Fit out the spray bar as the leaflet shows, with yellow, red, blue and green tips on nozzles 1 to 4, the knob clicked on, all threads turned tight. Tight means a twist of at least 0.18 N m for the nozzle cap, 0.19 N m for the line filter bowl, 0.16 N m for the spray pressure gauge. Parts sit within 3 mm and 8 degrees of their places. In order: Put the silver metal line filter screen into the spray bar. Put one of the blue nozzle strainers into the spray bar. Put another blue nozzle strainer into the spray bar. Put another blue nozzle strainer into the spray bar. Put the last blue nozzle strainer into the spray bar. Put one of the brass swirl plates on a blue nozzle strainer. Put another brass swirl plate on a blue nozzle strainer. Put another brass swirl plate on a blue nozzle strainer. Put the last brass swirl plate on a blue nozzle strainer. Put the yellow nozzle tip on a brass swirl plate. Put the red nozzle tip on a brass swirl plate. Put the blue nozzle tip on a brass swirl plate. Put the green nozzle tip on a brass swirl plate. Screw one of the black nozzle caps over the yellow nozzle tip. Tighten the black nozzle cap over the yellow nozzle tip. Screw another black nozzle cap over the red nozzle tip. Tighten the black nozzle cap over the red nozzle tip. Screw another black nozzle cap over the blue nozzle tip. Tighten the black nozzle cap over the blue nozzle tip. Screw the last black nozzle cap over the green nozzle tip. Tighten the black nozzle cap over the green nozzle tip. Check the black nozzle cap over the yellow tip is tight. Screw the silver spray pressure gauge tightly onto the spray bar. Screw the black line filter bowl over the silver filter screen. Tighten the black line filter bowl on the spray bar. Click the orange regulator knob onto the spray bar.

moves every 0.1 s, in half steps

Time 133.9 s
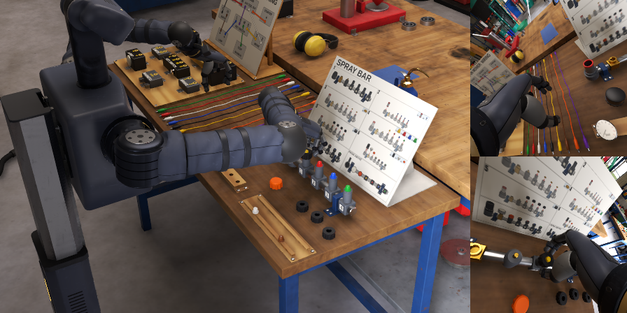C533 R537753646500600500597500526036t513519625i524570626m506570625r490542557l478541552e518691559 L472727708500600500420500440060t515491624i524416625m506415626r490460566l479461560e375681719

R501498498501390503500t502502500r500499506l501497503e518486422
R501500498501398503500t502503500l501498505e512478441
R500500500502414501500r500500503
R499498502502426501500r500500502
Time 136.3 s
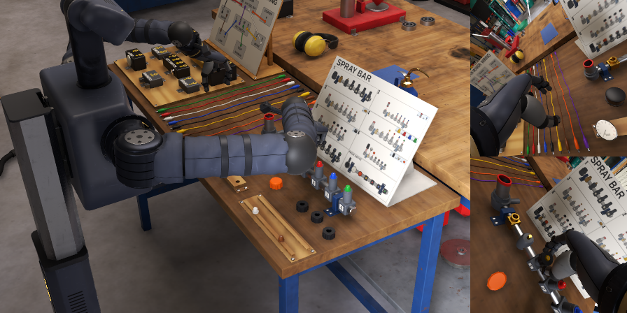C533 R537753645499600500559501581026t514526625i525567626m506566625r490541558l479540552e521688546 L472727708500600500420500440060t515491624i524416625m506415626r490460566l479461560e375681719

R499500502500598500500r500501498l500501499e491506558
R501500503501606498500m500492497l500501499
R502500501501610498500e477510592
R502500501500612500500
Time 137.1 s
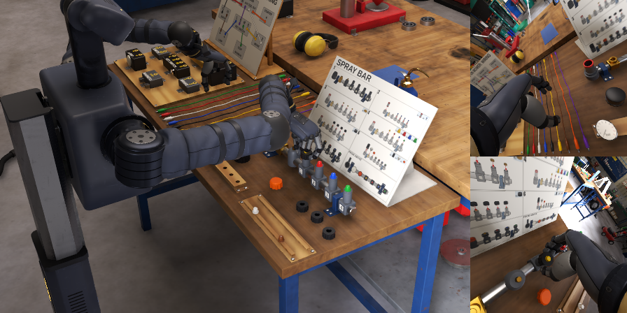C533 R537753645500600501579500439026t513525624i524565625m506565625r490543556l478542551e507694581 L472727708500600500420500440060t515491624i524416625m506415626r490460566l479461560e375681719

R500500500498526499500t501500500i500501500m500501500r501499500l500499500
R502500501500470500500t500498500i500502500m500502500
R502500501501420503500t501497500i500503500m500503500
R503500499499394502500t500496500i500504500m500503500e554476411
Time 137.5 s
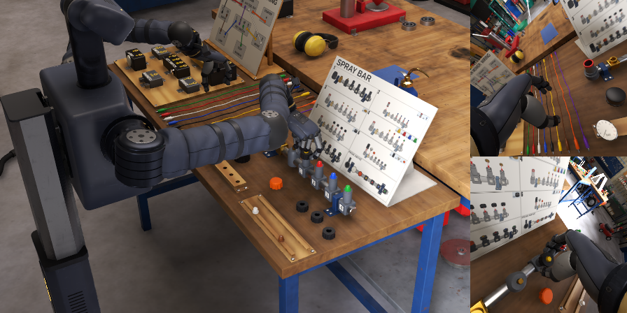C533 R538753646500600500587500452031t513522625i524568626m506568625r491542556l478541551e509694578 L472727708500600500420500440060t515491624i524416625m506415626r490460566l479461560e375681719

R499500497500388500500t500497500
R498500499500388500500
R498500499499388502500t501500500i500501500r500500501l501500501e531484403
R500500500501388503500t501502500r499500503l501498503
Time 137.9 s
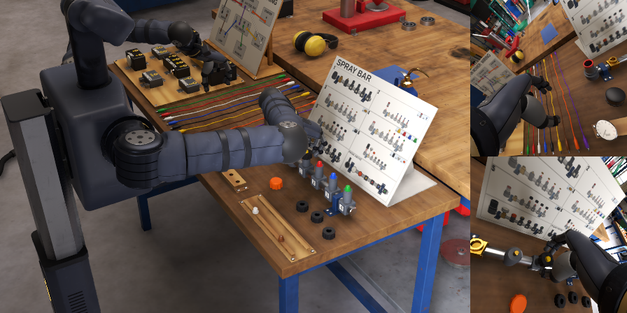C533 R537754646500600499595500532037t513519625i524571626m506571626r491542556l478541551e518690558 L472727708500600500420500440060t515491624i524416625m506415626r490460566l479461560e375681719

R500500500501390503500t501502500r500499503l500499504e516488423
R499502497501402503500t501502500r500499506l500499503e510480446
R500498500502418501500l501500505
R501498503502428501500t501501500
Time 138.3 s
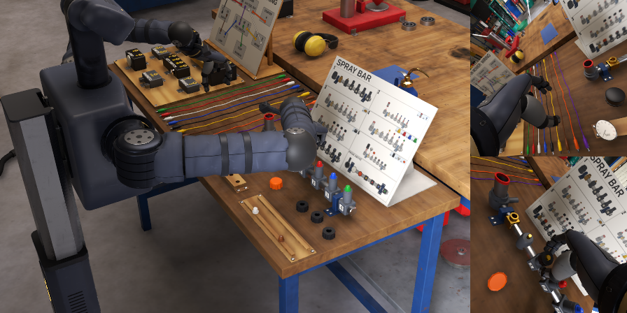C533 R537754645500600499550501587035t514521625i524572626m506571626r490540562l478539556e521686546 L473727708500600500420500440060t515491624i524416625m506415626r490460566l479461560e375681719

R502500501501432503500m501501500r500500502l501500504
R502500501501434503500r500500502l500500502
R503500499502434501500r500500502
R502498501502438501500t500505500i500495500m500495500
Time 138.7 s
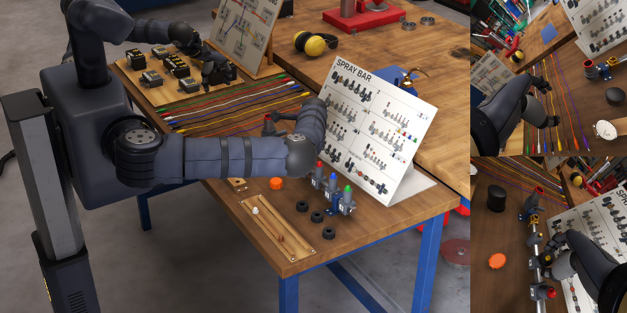C533 R537754645500600499503501600035t515522625i524572626m507572626r490540565l479539560e520691546 L472727708500600500420500440060t515491624i524416625m506415626r490460566l479461560e375681719

R499498502502460501500t500506500i500494500
R499500502502488501500t500506500i500494500m500494500
R500500500501502498500t500500499i500499500m500494500
R501500498501510498500t501507499i499496499m500498499
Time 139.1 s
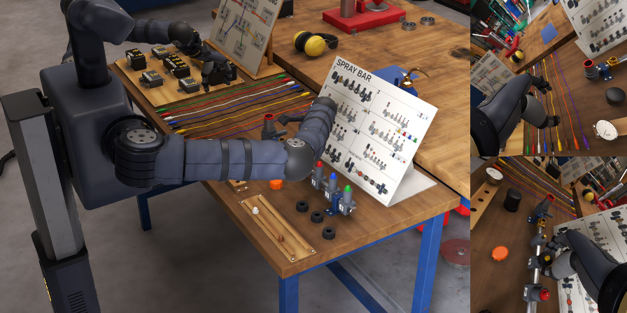C533 R537753646500600500487500599028t515524625i524568626m507566626r490540566l479539560e520694547 L472727708500600500420500440060t515491624i524416625m506415626r490460566l479461560e375681719

R501502498498532499500t501514497i499493498m499496498r500500498l500500498
R501502498498554499500t502520495i499490497m499493496r500500497
R499500497500564500500m499492496l501500497
R498500499500568500500t503519495i498489497m500492497r500500497e502482494
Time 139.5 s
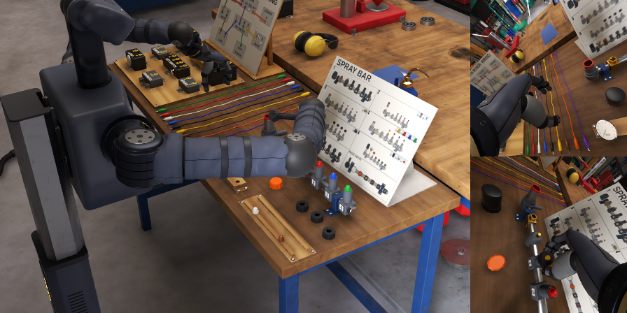C533 R537754645500600499520501598026t514526624i524567626m506566625r491540563l479539557e521689545 L472727708500600500420500440060t515491624i524416625m506415626r490460566l479461560e375681719

R500500500500570500500m500491497r500500497l501501498
R500500500500570500500l500500498
R499500502500580500500r499500497l500500498
R499500502500594500500e493502552
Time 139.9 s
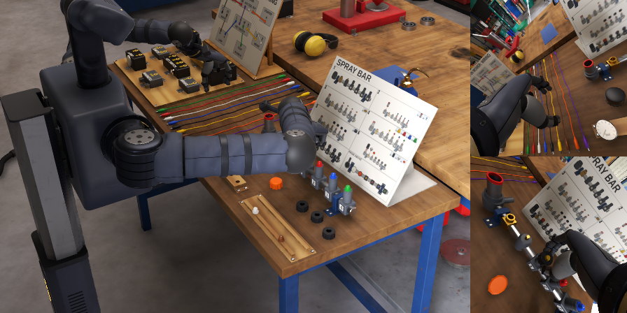C533 R537754645499600499568501574026t514526625i524567626m506566625r490540560l479540555e520688548 L472727708500600500420500440060t515491624i524416625m506415626r490460566l479461560e375681719

R499500502500604500500r500501497l500501498
R501500503500610500500
R501500503501612498500e471514598
R501500503498614499500i499491498m500493498r499501499l500501498
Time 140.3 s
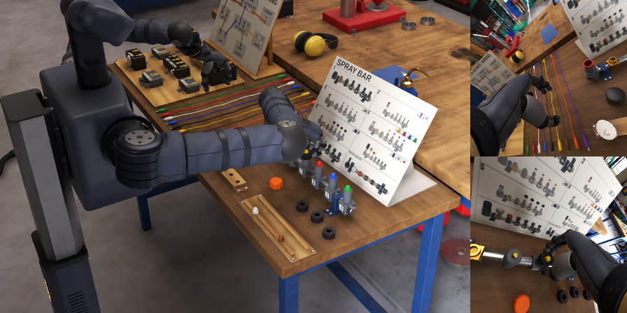C533 R537754645500600501600500503026t513525625i524566625m506565625r490541557l479541553e516691564 L472727708500600500420500440060t515491624i524416625m506415626r490460566l479461560e375681719

R501500503498614499500
R501500503498614499500e441516604
R499500502500590500500t504511498i499495499m500496499
Rt501501500i500499500m500499500l500500501
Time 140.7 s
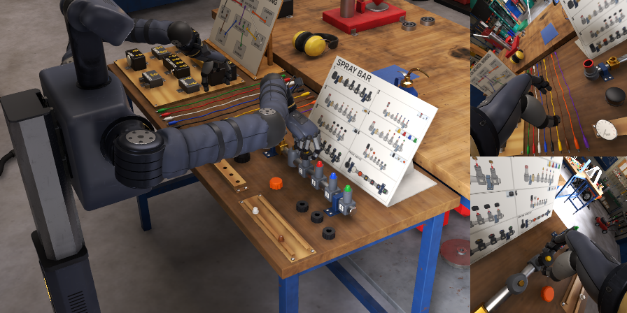C533 R537754645501600500574500432026t512525624i524566626m506566626r490542556l478541551e506694584 L472727708500600500420500440060t515491624i524416625m506415626r490460566l479461560e375681719

R502500501499486502500t501498500i500501499m500501499
R502500501499434502500t501497500i500503499m500502499r501500500
R502500501499400502500t501497500i500504500m500503500
R500500500499390502500t501497500m500503500e550478405
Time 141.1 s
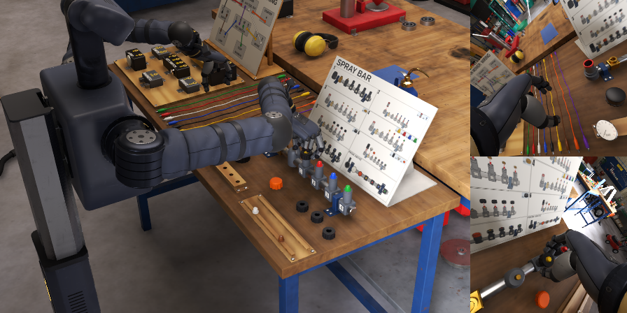C533 R538754646500600500594500465033t512521625i524569625m506569625r490542557l478541552e511693574 L472727708500600500420500440060t515491624i524416625m506415626r490460566l479461560e375681719

R499500497499388502500
R497502497501388503500e535480404
R498500499502388501500t501501500i500501500m500501500r499499502l500500501
R498500499502390501500t501502500r500498506l501497503
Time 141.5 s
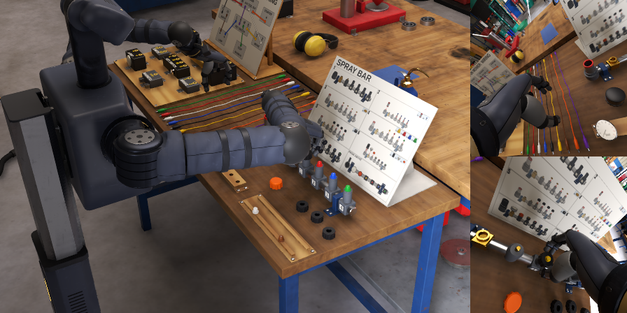C533 R537754645500600499593500536036t513519625i524571626m506571625r491542557l478541552e519689555 L472727708500600500420500440060t515491624i524416625m506415626r490460566l479461560e375681719

R500500500501398503500t502503500l501499503e511486443
R502500501501414503500e506478464
R502498501502428501500r500500502l500500502
R502498501502432501500r500500502
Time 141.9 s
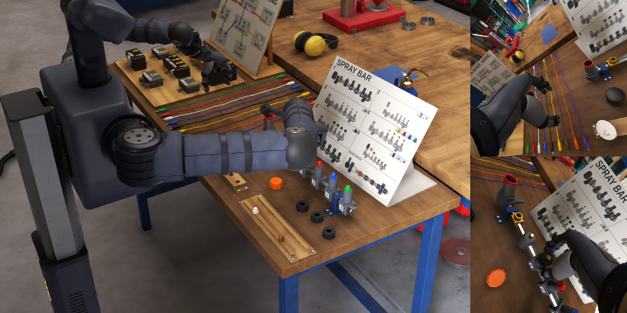C533 R537754645500600499542501591034t515522625i524571626m506571625r491540563l479540555e521686546 L472727708500600500420500440060t515491624i524416625m506415626r490460566l479461560e375680719

R502498501501434503500l500500502
R503498499501434503500r500500502l500500502
R502500501502434501500t500502500i500498500m500499500l500499503e494548513
R499500502503454499500t500506500i500494500m500495500
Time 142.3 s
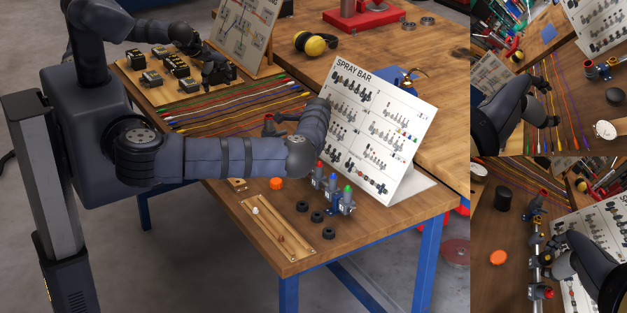C533 R537754645500600500495500600034t515522625i524571626m506571625r491540565l478539558e520692547 L472727708500600500420500440060t515491624i524416625m506415626r490460566l479461560e375681719

Ri500494500m500495500
R500498500500500500500t500501500i500493500m500495500
Rt500503499i499497499m500499500
Rt501511497i499495498m500497498l501501499
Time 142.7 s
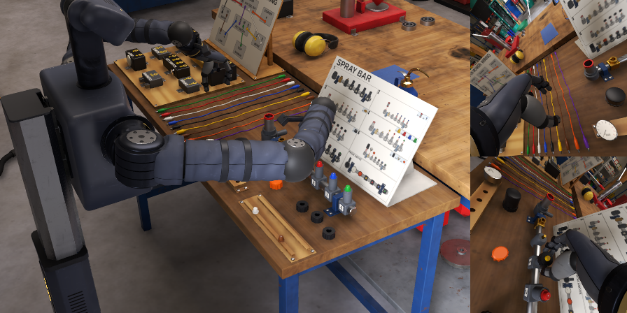C533 R537754646500600500488500599029t515523625i524567626m506567626r491540565l478539560e520694547 L472727708500600500420500440060t515491624i524416625m506415626r490460566l479461560e375681719

Rt501518495i499492497m500494497r500500497l501501497
Rt502521494i499490497m500492497
Rt501519495r500500497l501500497
Rr500500497l500500498
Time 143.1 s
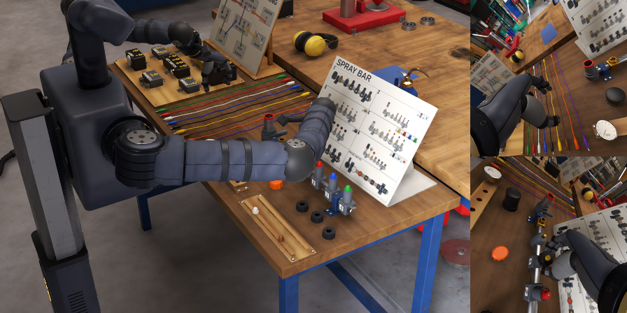C533 R537754645500600500488500599026t515526624i525567626m507566625r491540563l479540557e520694547 L473727708500600500420500440060t515491624i524416625m506415626r490460566l479461560e375681719

R498498499l500500498
Rr499500497l500500498
hold
Rt502519495r500501497l500501498
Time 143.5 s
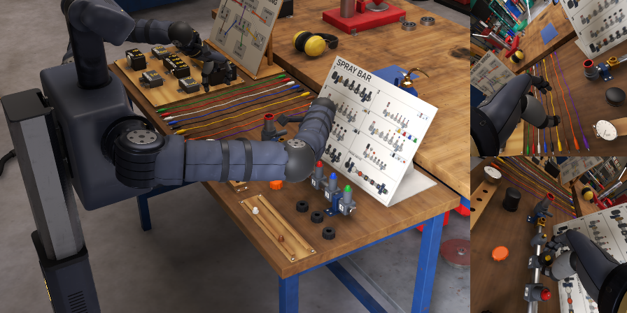C533 R537754645500600500488500599026t515525624i525567625m507566625r490540559l479540554e520694547 L473727708500600500420500440060t515491624i524416625m506415626r490460566l479461560e375681719

hold
R500498500500506500500
R500498500498532499500r499501499l500501499
R498498499498556499500e504480482
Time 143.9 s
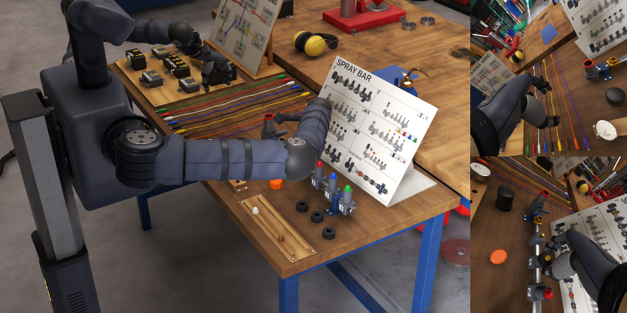C533 R537754645500600499504501600026t514526624i525567625m507567625r490541557l478541552e520693546 L473727708500600500420500440060t515491624i524416625m506415626r490460566l479461560e375681719

R498498499500568500500e502492482
R498498499502572501500t503519495r500502499l500501499e500508494
R498498499500576500500
R500498500500580500500
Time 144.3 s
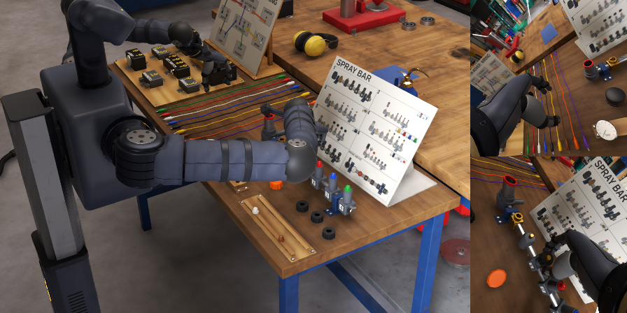C533 R537754645499600500555501584026t514526624i525566625m507567625r490543556l478542551e520693544 L473727708500600500420500440060t515491624i524416625m506415626r490460566l479461560e375681719

R499498502500592500500
R499498502500606500500
R499498502498612499500t505519495i498490497m499492497e482510585
R501498503498614499500
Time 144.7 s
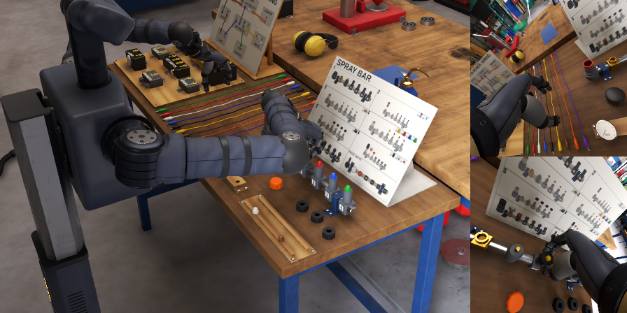C533 R537754645499600501598501522026t514525624i525566625m506566625r490543556l478542551e518695556 L473727708500600500420500440060t515491624i524416625m506415626r490460566l479461560e375681719

R501498503498614499500
R501498503498614499500e455512605
R501498503498614499500
R500498500498604499500t504515496i498493498m500495498e445494598
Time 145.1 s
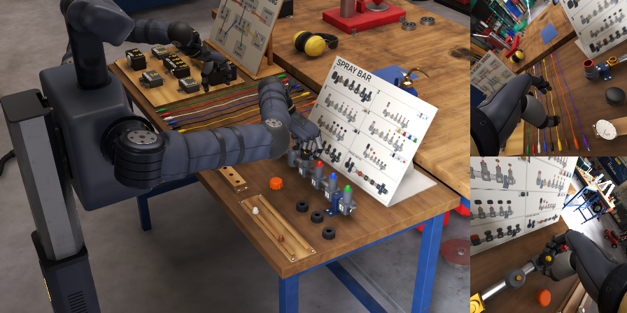C533 R537754645500600501582501443026t513525624i524566625m506566625r490543556l478542551e509698577 L472727708500600500420500440060t515491624i524416625m506415626r490460566l479461560e375681719

R500498500497562501500t502505499i500498499m500498499
R500498500497512501500t501499500i500501500m500501500
R500498500500454500500t501498500i500502500m500501500e528488463
R500498500500410500500t501497500i500503500m500503500
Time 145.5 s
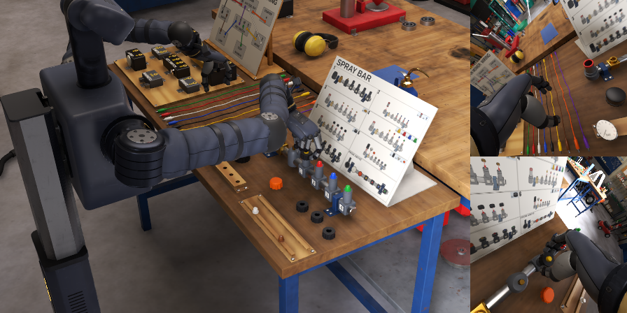C533 R537754646501600501586500448030t514523625i524568625m506569625r490543556l478542551e507696581 L472727708500600500420500440060t515491624i524416625m506415626r490460566l479461560e375681719

R499500497499392502500t500497500i500503500
R499500497499388502500e546482402
R499502497499388502500t500499500i500502500r500499502l500499501
R499502497499388502500t501501500r500497504l501498505e529486409
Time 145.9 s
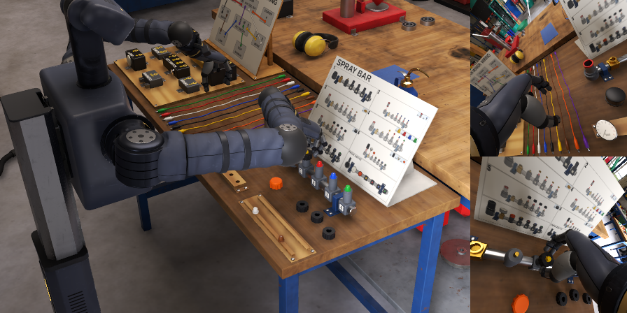C533 R537754646500600500596500528035t514521624i524571625m506570625r490542557l478542552e517693561 L472727708500600500420500440060t515491624i524416625m506415626r490460566l479461560e375681719

R499500497500390500500r500498506l500499503
R501498498502392501500m500501500r500499503l501498505e515484427
R501500498501406503500i499500500r500500502l500500503e509476455
R503500499502422501500r500500502l500500502
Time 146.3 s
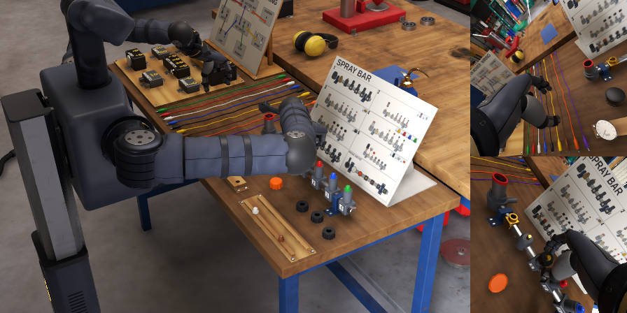C533 R537754645500600499552501585035t515522624i524571625m506571625r490540562l478540557e520689547 L472727708500600500420500440060t515491624i524416625m506415626r490460566l479461560e375681719

R502500501502428501500l500500502
R502498501500430500500r500500502
R504498501500432500500r500500502
R502500501501434503500r500500502
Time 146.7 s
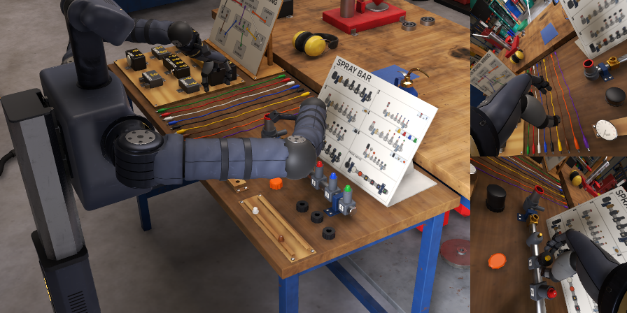C533 R537754645500600499504501600035t515522624i523571625m506571625r490540565l478540559e520691545 L472727708500600500420500440060t515491624i524416625m506415626r490460566l479461560e375681719

R500500500501446503500t500506500i500496500m501495500r500500502l501499501
hold
Rt500505500i500496500m500495500
R500500500501504498500t501502499i501500500m499500500
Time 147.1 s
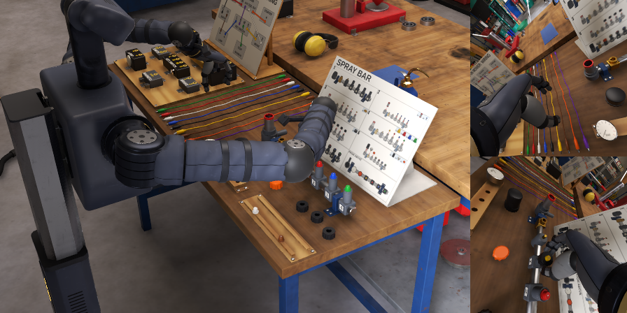C533 R537754646500600500486500599029t514524625i524568625m506568626r490540566l479539560e520695548 L472727708500600500420500440060t515491624i524416625m506415626r490460566l479461560e375681719

R500502500501518498500t501508498i500497499m500497499r500500499l500500499
R501502498500542500500t502515496i499494498m500494497r500500497l500500497
R500500500500562500500t502519495i499492498m500492497l501500497e504482482
R498500499500570500500r500500497e501502485
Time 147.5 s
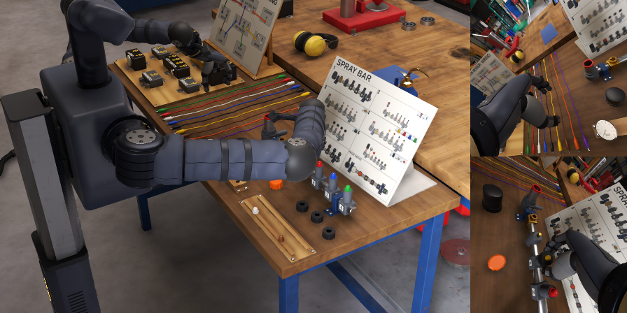C533 R537754645500600499520501598026t514526624i524568625m506567625r490540563l479539557e520692545 L472727708500600500420500440060t515491624i524416625m506415626r490460566l479461560e375681719

R498500499500576500500r500500497l501501497
R499500502500580500500t503517496
R499500502500586500500i498492498r500500497l500500498
R499500502500598500500r500500497l500500498
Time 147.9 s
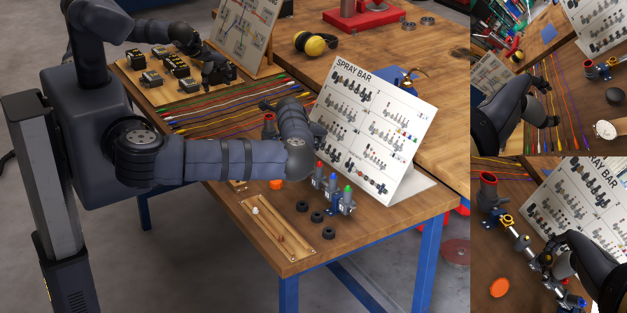C533 R537754645499600500573500569026t514526624i524568625m506567625r490540560l479539554e520693547 L472727708500600500420500440060t515491624i524416625m506415626r490460566l479461560e375681719

R501500503500608500500
R501500503498614499500
R501500503498614499500r500501498l500501498e470510600
R501500503498614499500
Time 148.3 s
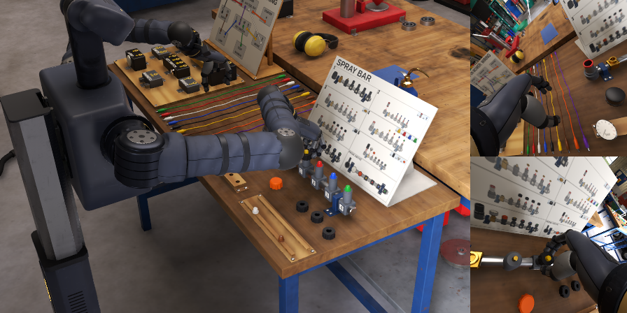C533 R537754645499600501600501493026t513525624i523567625m506567625r490540557l479540552e516697563 L472727708500600500420500440060t515491624i524416625m506415626r490460566l479461560e375681719

R501500503498614499500
R500500500498612499500t505518495i499494499r499502499l500501499e445500610
R500500500498590499500t503510498i500497499m500496499r500501500l500501500
Rt501501500i500499500m500499500r500499500l500500501
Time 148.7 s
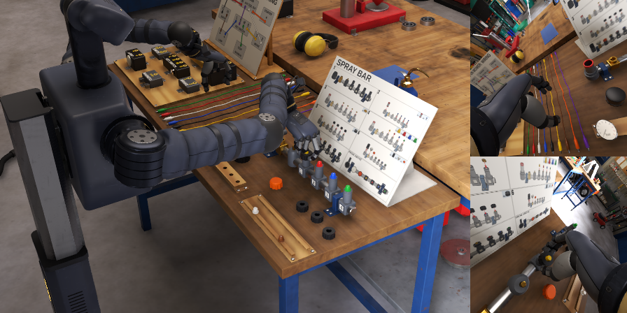C533 R537754646501600501571500430027t512525624i523568625m506568625r490542556l478541551e505698583 L472727708500600500420500440060t515491624i524416625m506415626r490460566l479461560e375681719

R502500501497488501500t500498500i500501500m500501500l500499501e505490491
R502500501499434502500t501497500i500502500m500502500
R501500498499400502500t501497500i500503500
R499500497499388502500i500501500e552480404
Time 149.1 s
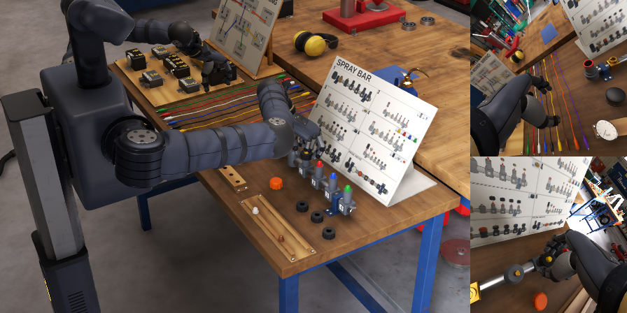C533 R537754646500600500597500475033t513521624i523570625m506570625r490540557l478540552e511696574 L473727708500600500420500440060t515491624i524416625m506415626r490460566l479461560e375681719

R499500497500388500500
R499500497500388500500
R498500499499388502500t501500500m500501500r500500503l501500502e526486407
R500498500499390502500i500501500r500499504
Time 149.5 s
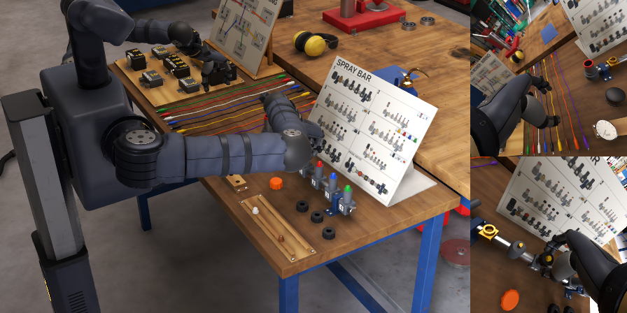C533 R537754646500600499584501554034t513521624i523570625m506570625r490540558l478540553e519692554 L472727708500600500420500440060t515491624i524416625m506415626r490460566l479461560e375681719

R501498498502398501500t501501500m500501500r500500506l501499505e512482441
R501500498502414501500t501501500m500501500l500499503e507480460
R502500501502426501500l500500503
R502500501501430503500r500500502l500500502
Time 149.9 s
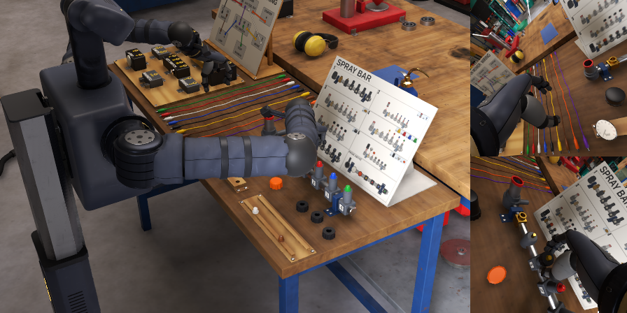C533 R537754645500600499535501593034t514522624i523571625m506571625r490540563l479540557e521689545 L472727708500600500420500440060t515491624i524416625m506415626r490460566l479461560e375681719

R504498501501432503500r500500502
R504498499502432501500r500500502l500500502
R502500501500432500500
R500500500500424500500l500500501e486550540
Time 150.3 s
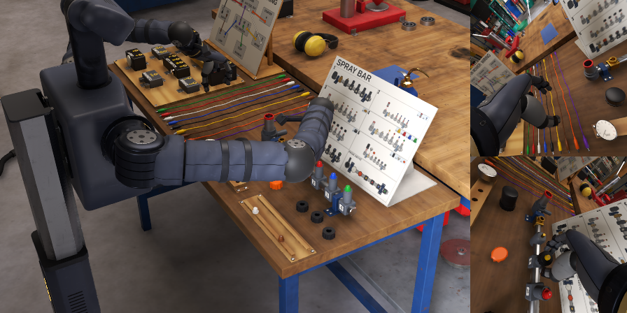C533 R537754645500600499493501600034t514522624i523571625m506571625r490540566l478540559e520694547 L473727708500600500420500440060t515491624i524416625m506415626r490460566l479461560e375681719

R497500501500416500500
R498502499502426501500t501506500i500496500m500495500e479536567
hold
Rt500502500i500496500m500495500
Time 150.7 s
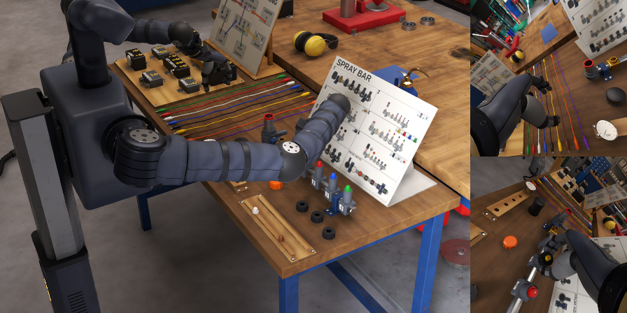C533 R537754646499600500448499585029t515524625i523568625m506568626r490540566l478539559e516702557 L473727708500600500420500440060t515491624i524416625m506415626r490460566l479461560e375681719

Rt500500499i500501500
Rt501507498i500497499m500497498
R500500500500502500500t501514497i499494499m500494498r500500498l501500498
Rt501515497i499493499m500493498r500500497
